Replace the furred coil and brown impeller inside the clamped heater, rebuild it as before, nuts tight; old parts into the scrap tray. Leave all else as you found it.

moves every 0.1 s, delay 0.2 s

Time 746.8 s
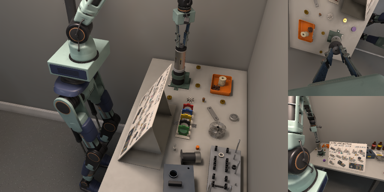C541 R548710592500600500402500479027e474601568

R500502499500557500500e498499508
R499502499500554500500
R499502499500534500500
R499502500500512500500
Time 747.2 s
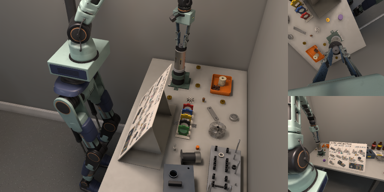C541 R548710592500600500421500561027e473600573

hold
hold
R499501500500500501514
R499500500500496500500
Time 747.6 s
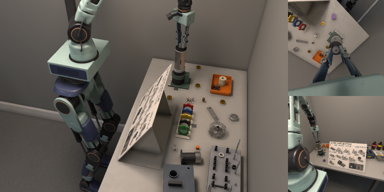C541 R548710592500600500435500576027e472600575

R500499500500477500500
R500499500500457500500
R500500499500448500500
R500500500500445500500
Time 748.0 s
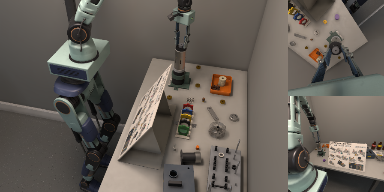C541 R548710592500600500413500550041e473600573

R500500500500445500500
R500500500500446500500
R500500500500445500500
R500500500500446499500e503503485
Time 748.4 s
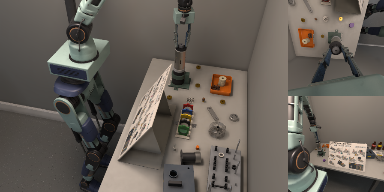C541 R548710592500600500405500469041e474601568

R500500500500445499500
R500500499500446500500
R500500500500446500500
R500500500500445500500
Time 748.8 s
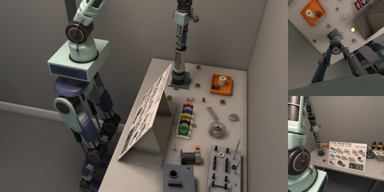C541 R548710592500600500449500414041e475602564

R500500500500445500500
R500500500500445499500
R500500500500445499500e505507483
R500500500499446500500
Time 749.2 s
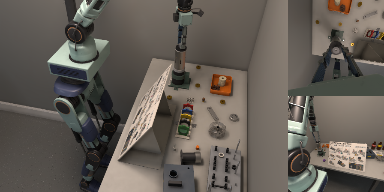C541 R548710592500600500540500408041e476604557

R500500500499446500500
R500500501500445500500
R500500500500446500500
R500500500500446499500e506511481
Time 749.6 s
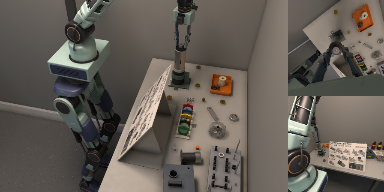C541 R548710592500600500591500458041e478606551

R500501500500447499500
R499501500500446500500
R500500500500446500500
R500500500500445499500
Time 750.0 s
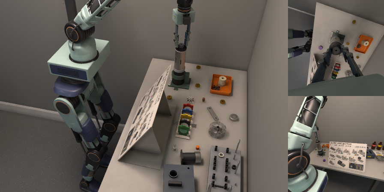C541 R548710592500600500588500548041e482612542

R500500500500446499500e508516483
R500500500499446500500
R500501500499446500500
R500501500500449499500
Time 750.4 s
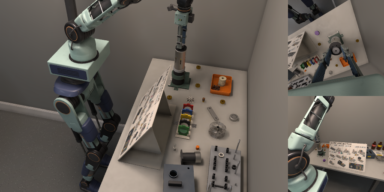C541 R548710592500600500534500594041e484617537

R500500500500469500500
R500500500500489500500
R500500501
hold
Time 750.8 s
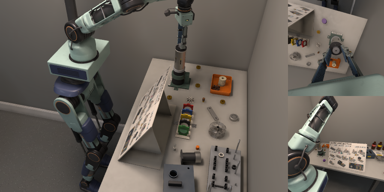C541 R548710592500600500475500597041e487623532

R500500500500500500460
R500500500
hold
hold
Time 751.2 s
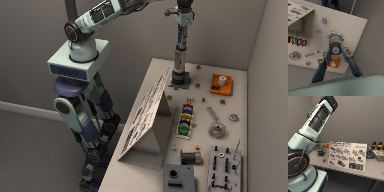C541 R548710592500600500475500597036e487623532

hold
hold
R500500501500504500500
R500500501500523500500e498495504
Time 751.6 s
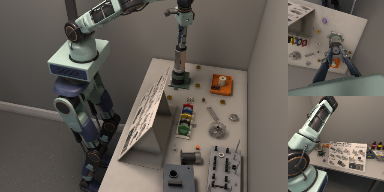C541 R548710592500600500475500597027e487623532

R500500501501544501500
R500500501501553501500
R500500500500555501500
R500500500500555500500
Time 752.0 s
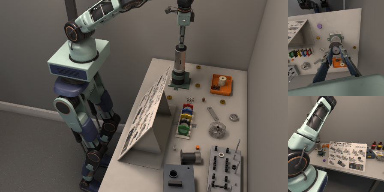C541 R548710592500600500529500596027e485618536

R499500500500554500500e493487514
R500500500500555501500
R499500500501555501500
R499500500500555500500
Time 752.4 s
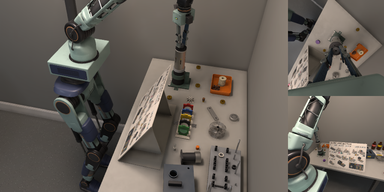C541 R548710592500600500585500552027e482613541

R499500500500555501500
R499500500500554501500
R499500500500554501500e496493514
R499500500500554501500
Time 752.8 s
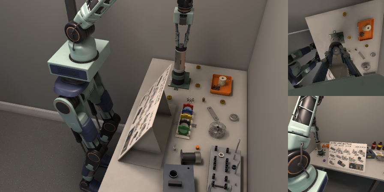C541 R548710592500600500596500471027e479608548

R499501500500555501500
R499501500501555501500
R499501500501555501500
R499501500501554501500
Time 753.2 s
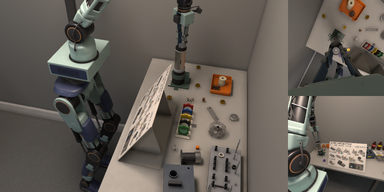C541 R548710592501600500543499410027e477604555

R499501500501555501500e499497510
R499501500501555501500
R499501500501554501500
R499501500501555500500
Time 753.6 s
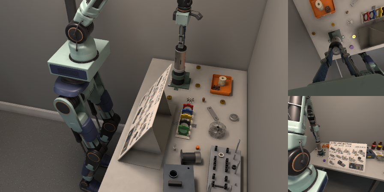C541 R548710592501600499463499407027e475602562

R499501500501555500500
R499501500501555500500
R499501500501556500500
R499501500501555500500
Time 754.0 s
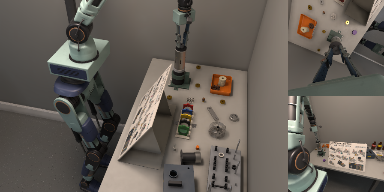C541 R548710592500600500407500465027e474601567

R499501500500553500500e497499508
R499501500500554500500
R499501500500551500500
R500501500500531500500
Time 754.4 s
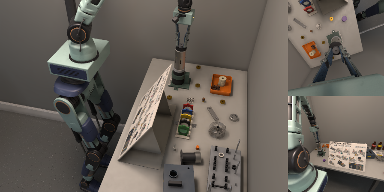C541 R548710592500600500411500546027e473600572

hold
hold
hold
R500500500500500500514
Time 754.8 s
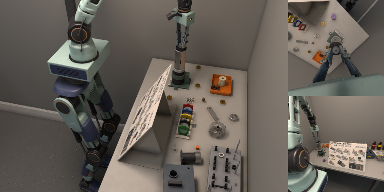C541 R548710592500600500435500576027e472600575

R500500500500496500500
R500500500500477500500
R500499500500456500500
R500499500500446500500
R500500500500445500500
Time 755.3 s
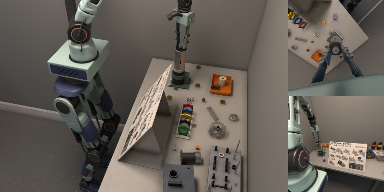C541 R548710592500600500425500566041e472600574

R500500500499445500500e503502486
R500500500500445499500
R500500500500445500500
R500500500500445500500
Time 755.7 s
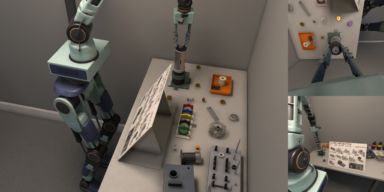C541 R548710592500600500401500490041e473601569

R501500501500445500500
R500500500500445500500
R500500500500446500500
R500501500500446500500
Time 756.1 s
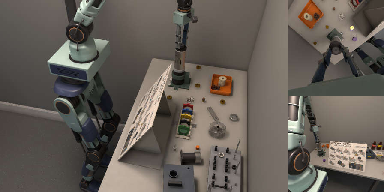C541 R548710592500600500441500419041e475602564

R500501500500445499500e504505484
R500500500500446499500
R500500500500445500500
R500500500500445500500
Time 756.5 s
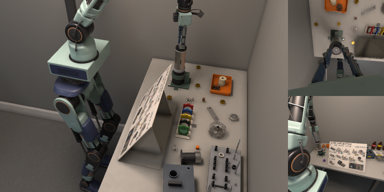C541 R548710592500600500520500402041e476603558

R500500500500445500500
R499500500499445499500e506509482
R500500500500445499500
R500500500500445500500
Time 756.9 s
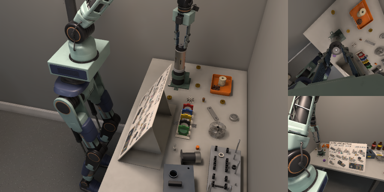C541 R548710592500600500586500448041e478606552

R501500500500446500500
R500500500500446499500
R500500500500445499500
R500501500499445499500e508515483
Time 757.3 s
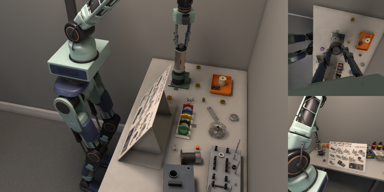C541 R548710592500600500592500539041e482612542

R500501500499446499500
R500500500500447500500
R500500500500446500500
R500501500500449500500
